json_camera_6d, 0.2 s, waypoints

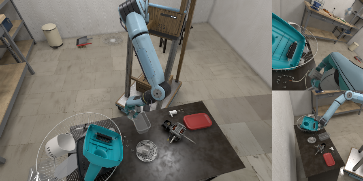R -26 130 817, -14 77 62, -91 -34 22, 9, tips 15 30 124, 15 64 125, 6 45 62, -10 42 56, -22 42 51. Camera 854, -1 -67 -74
{"arm": {"position": [-0.026, 0.130, 0.817], "rotation": [-0.380, 0.537, -0.753, -0.914, -0.341, 0.218], "gripper": 0.009, "thumb": [0.015, 0.030, 0.124], "index": [0.015, 0.064, 0.125], "middle": [0.006, 0.045, 0.062], "ring": [-0.010, 0.042, 0.056], "little": [-0.022, 0.042, 0.051]}}

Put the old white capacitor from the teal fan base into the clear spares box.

{"arm": {"position": [0.011, 0.114, 0.857], "rotation": [-0.528, 0.611, -0.589, -0.849, -0.396, 0.351], "gripper": 0.000, "thumb": [0.017, 0.052, 0.116], "index": [0.018, 0.044, 0.117], "middle": [0.006, 0.044, 0.063], "ring": [-0.010, 0.042, 0.056], "little": [-0.021, 0.041, 0.052]}}
